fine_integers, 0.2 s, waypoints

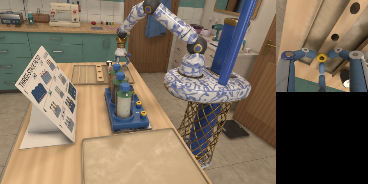R 421 -368 23, 0 0 -100, 100 -5 0, 33, tips 0 -25 132, 22 12 132, -21 12 132. Base. Camera 694 920 552, -28 -83 -49, -96 27 9
42119,-36816,2338,-22735,-21673,47,3322,0,-2477,13219,2157,1202,13240,-2111,1216,13240,0,0,0

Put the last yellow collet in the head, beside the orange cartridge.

42115,-36838,2270,-22735,-21668,59,2575,0,-1977,13219,1757,1002,13239,-1711,1016,13240,-2,-16,0
